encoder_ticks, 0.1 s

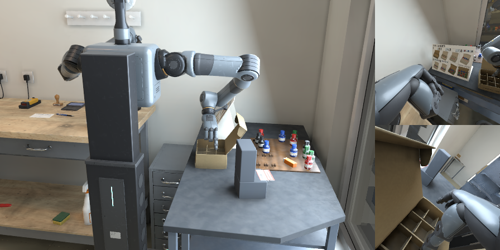R joints -7 92 -33 120 -96 93 19, 187 -370 107, -6 -1 -100, -98 -18 6, 69, tips 17 -12 122, 29 104 124, 6 44 75, -13 40 66. L joints 52 47 -34 136 74 -86 54, 420 -18 396, -26 -19 -95, -78 62 9, 0, tips 24 -44 80, 23 -47 124, 6 -44 75, -13 -40 67. Torso joints 773. Base. Camera -1327 -502 723, 93 16 -33, 17 -99 0
1969,3095,1667,3408,960,3102,2261,69,17,-12,122,29,104,124,6,44,75,-13,40,66,2639,2586,1661,3600,2888,1071,2666,0,24,-44,80,23,-47,124,6,-44,75,-13,-40,67,773,0,0,2048

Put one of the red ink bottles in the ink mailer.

1966,3206,1721,3444,1035,3090,2210,53,17,1,123,28,93,125,6,44,76,-13,41,66,2638,2587,1662,3600,2888,1072,2665,0,23,-44,81,23,-48,124,6,-44,75,-13,-40,67,773,0,0,2048
